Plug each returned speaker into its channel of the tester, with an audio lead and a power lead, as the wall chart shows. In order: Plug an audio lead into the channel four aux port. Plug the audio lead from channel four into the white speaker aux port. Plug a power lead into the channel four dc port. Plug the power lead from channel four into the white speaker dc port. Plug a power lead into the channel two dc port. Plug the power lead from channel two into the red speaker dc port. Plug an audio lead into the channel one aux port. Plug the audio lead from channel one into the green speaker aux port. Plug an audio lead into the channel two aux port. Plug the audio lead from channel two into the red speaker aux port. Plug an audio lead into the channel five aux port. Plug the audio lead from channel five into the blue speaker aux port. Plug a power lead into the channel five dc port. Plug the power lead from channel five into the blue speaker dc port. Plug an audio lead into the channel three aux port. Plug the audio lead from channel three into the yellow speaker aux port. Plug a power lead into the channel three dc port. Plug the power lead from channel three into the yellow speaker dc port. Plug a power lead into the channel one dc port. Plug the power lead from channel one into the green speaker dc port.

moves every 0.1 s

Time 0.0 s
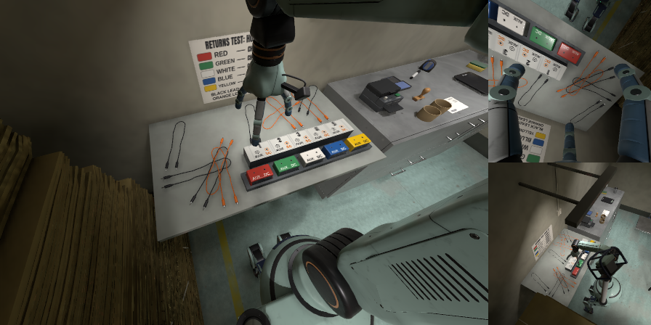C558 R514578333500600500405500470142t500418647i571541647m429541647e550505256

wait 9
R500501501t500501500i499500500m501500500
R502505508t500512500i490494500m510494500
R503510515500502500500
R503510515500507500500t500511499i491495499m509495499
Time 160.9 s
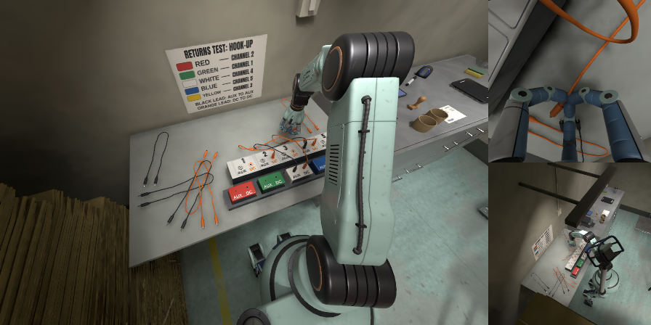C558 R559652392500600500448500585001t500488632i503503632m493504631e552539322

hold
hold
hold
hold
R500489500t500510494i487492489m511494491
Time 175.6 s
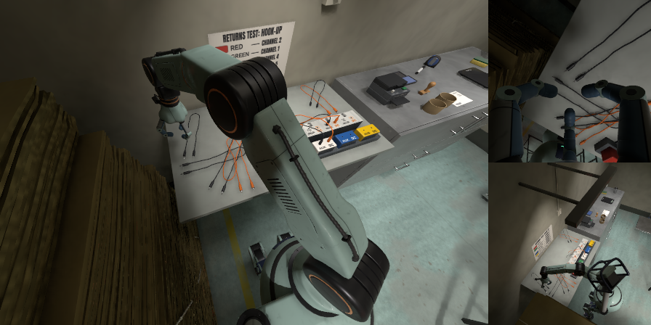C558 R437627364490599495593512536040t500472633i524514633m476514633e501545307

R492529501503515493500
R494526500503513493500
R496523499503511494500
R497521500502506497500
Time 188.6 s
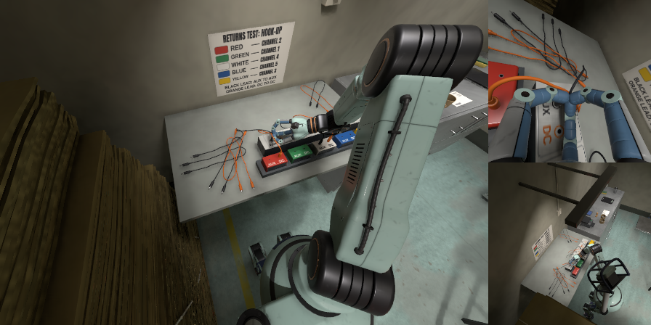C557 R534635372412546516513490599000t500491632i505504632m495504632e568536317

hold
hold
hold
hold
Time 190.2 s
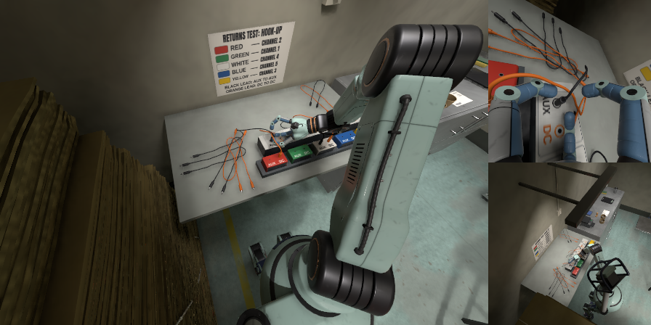C558 R534635371413546516513491599046t500472632i525514633m469518632e568536317

Rm501499500
Rm503498500
Rm504497500
R503497500m505497500
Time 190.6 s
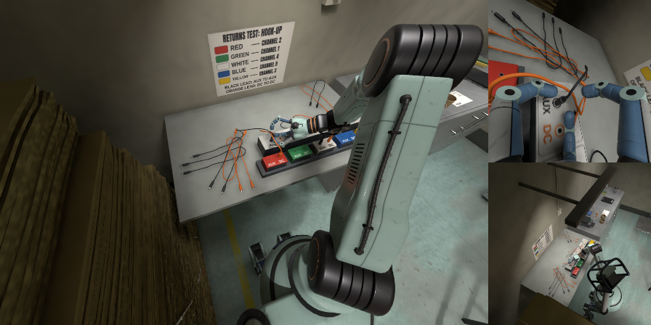C558 R534635371413546516513491599043t500472633i524514633m471516633e567536317

R508491499
R511482498m503498500
R513474497m502499500
R510470497501499499500
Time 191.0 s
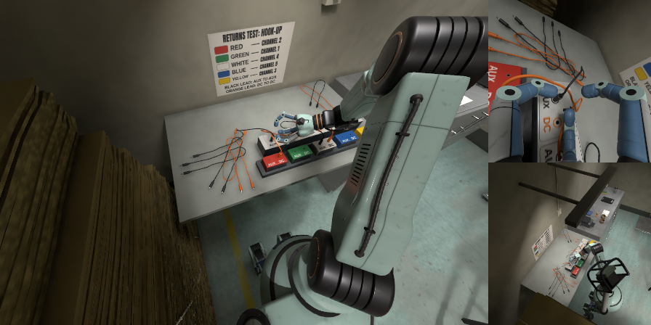C558 R538628370413546516513491599040t500472633i524514633m475514633e568532312

R503467498504496497500
R496468498507493494500
R491472499509490492500
R486478500510488492500
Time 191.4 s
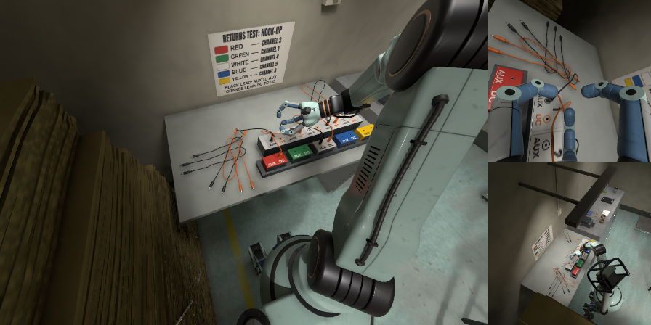C558 R537615369416552513503481598040t500472633i524514633m476514632e564524304

R481483500510487492500
R477487499509486492500
R476489499508485492500
R475491499508485493500
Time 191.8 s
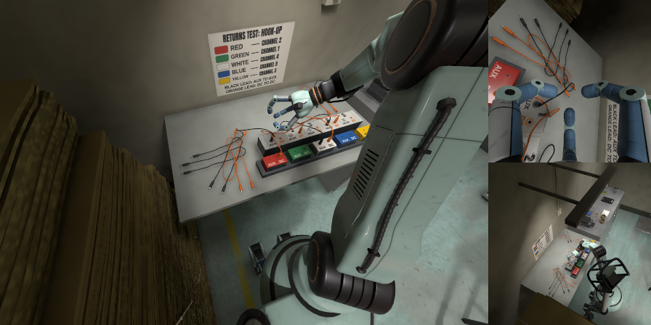C558 R529610369420560505483470594040t500472633i524514633m476514632e558520300

R474492499508485493500
R474493498509484493500
R474494498509484493500
R473495498508485494500
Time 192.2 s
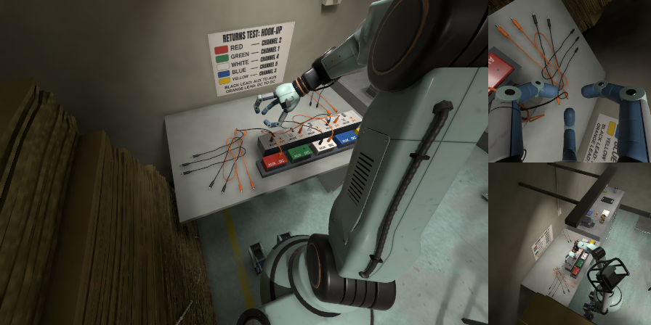C558 R519607368427569495458462583040t500472633i524514633m476514632e552519298

R473495499508485494500
R472496499508484494500
R472496498508484494500
R472497498509485495500
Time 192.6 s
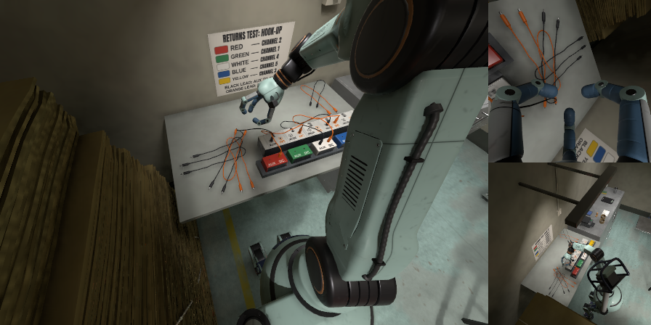C558 R505605367437577487435458563040t500472633i524514633m476514632e546519298

R472498497509485495500
R472499497509484495500
R471499498508484495500
R470500498508484495500
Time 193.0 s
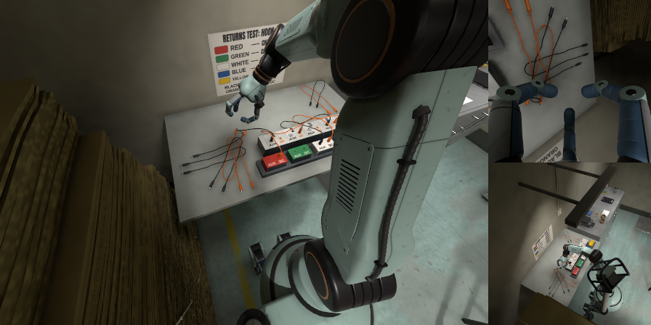C558 R494604366447583484419457540040t500472633i524514633m476514632e541519298

R470501498509484495500
R470502497509485495500
R470503497509485496500
R469505497509484496500
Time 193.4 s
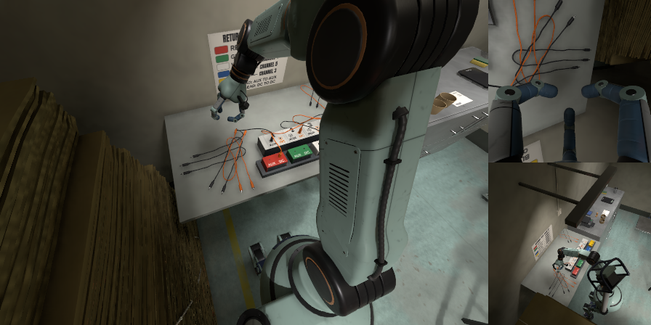C558 R481605365458589484410460514040t500472633i524514633m476514632e534521299

R469506497508484496500
R468508497508484495500
R469509497509484495500
R469511497509484496500
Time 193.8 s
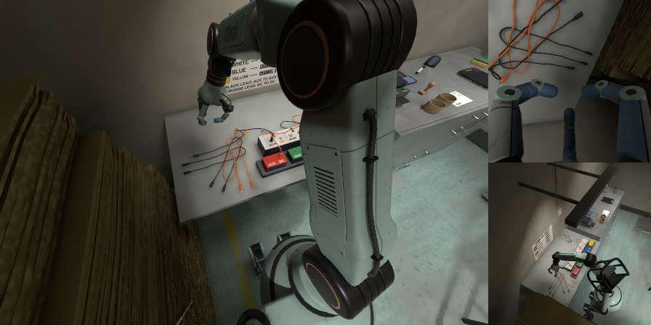C558 R468609364469594486407467486040t500472633i524514633m476514632e527524300

R469512497508484496500
R470516497508484495500
R471520497508484495500
R475525497507485494500
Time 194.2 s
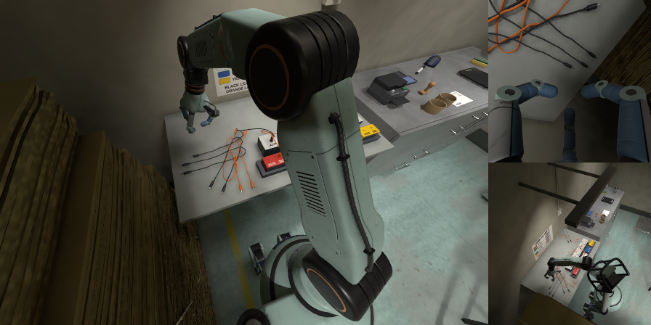C558 R456615363477597490410475464040t500472633i524514633m476514632e517530302

R481532497507485492500
R486536498506485492500
R489536499505485492500
R492535499505486492500
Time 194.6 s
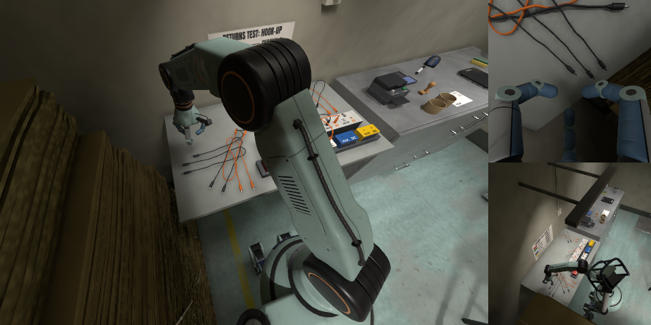C558 R449630363492600495421491440040t500472633i524514633m476514632e508538305

R493531498505488493500
R495525499503492495500
R497523499502496498500
R499517500
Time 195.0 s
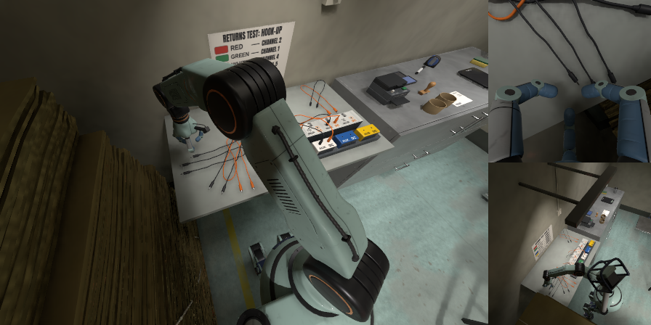C558 R447642362500600500429500430040t500472633i524514633m476514632e502544307

hold
R500501500500500500500
hold
hold
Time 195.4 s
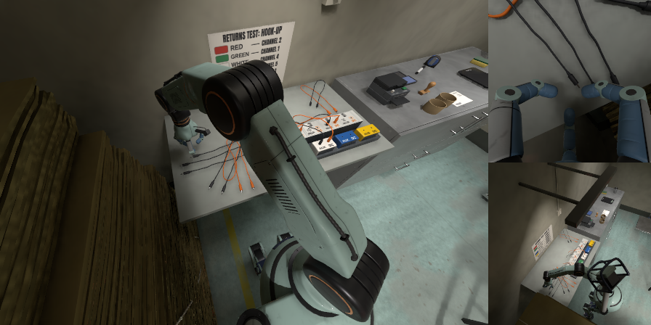C558 R447644362500600500429500430040t500472633i524514633m476514632e502545307

R503507501t500505500i495497500m504498500
R506515502
R508520502m504498500
R508522502t500503500i496498500m504498500
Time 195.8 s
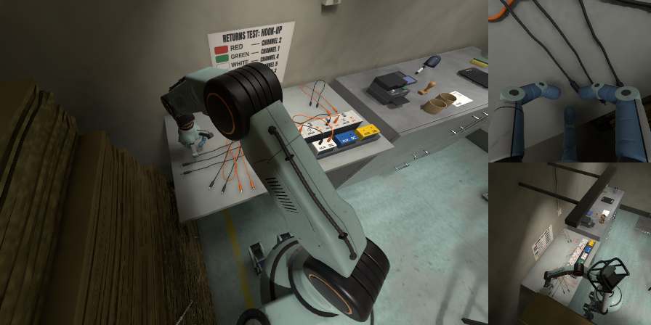C558 R449651363500600500429500430030t500477633i519512633m480512632e502546308

R507522502t500503500
R506521502500501500500t500503500
R504518501t500503498i493495496m507496497
R503515500t500501500i500499500m501499500
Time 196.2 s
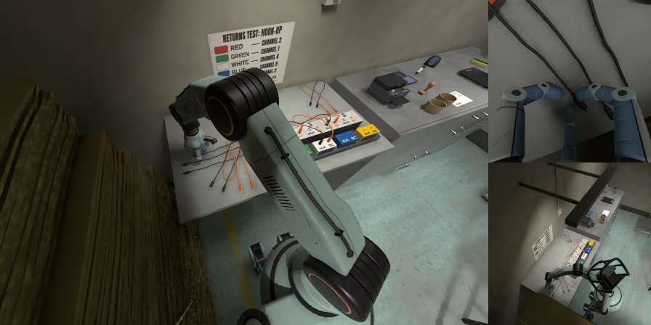C558 R451659363500600500428500430021t500480632i515509632m484509631e501550311

R501511500i501500500
R500508500
R500505500
hold
Rm499501501
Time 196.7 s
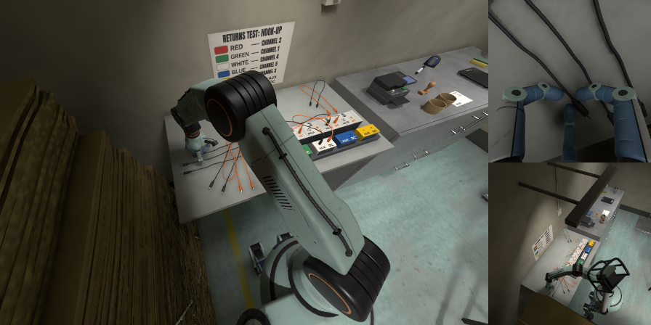C558 R451662364500600500428500430022t500480632i517509632m484509632e500551312

Ri501501501
Rt500504501i497498501m503498501
Rm504498501
R499502500t500504500i496498500
Rt500504500i496498500m504498500
